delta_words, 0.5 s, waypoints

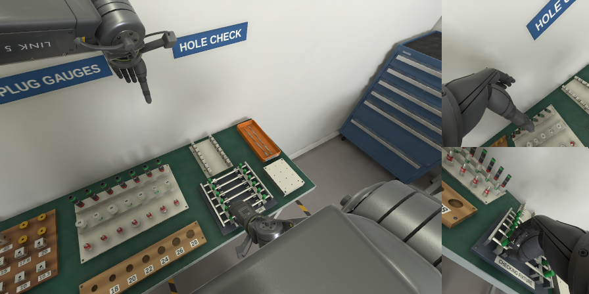R 48 665 224, -9 99 14, -48 -17 86, 15, tips 12 25 104, 20 52 104, 5 53 105, -8 34 55, -18 33 50. L -189 279 403, 0 100 0, 48 0 -88, 81, tips 13 10 103, 18 -89 104, 3 -90 105, -11 -90 102, -24 -88 86. Base. Head -29 52. Camera 1557, 0 78 62, 100 0 0

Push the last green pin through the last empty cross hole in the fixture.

R right 1 down 1 near 1 tipnear 1 tipright 1 open 1t500500500i501502502m499500500r500500500l500500500 L away 1 tipaway 0 B500500500
